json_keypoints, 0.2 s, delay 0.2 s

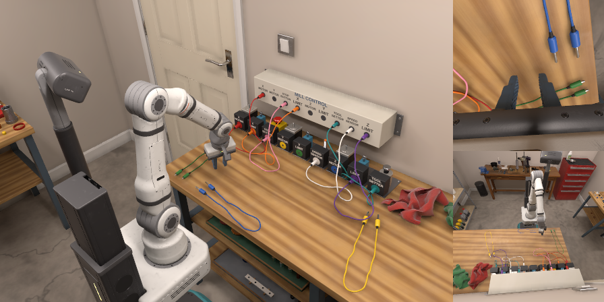R 423 89 95, 10 24 -96, -92 39 0, 30. Base. Camera -434 -910 1110, 54 60 -59, 69 -71 -9
{"arm": {"points": [410.6, 60.2, 211.1, 446.2, 79.3, 95.3, 399.8, 99.2, 95.4]}, "base": [0.0, 0.0, 0.000]}

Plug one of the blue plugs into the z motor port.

{"arm": {"points": [364.2, 59.2, 172.4, 395.1, 87.2, 57.1, 345.6, 96.7, 57.2]}}
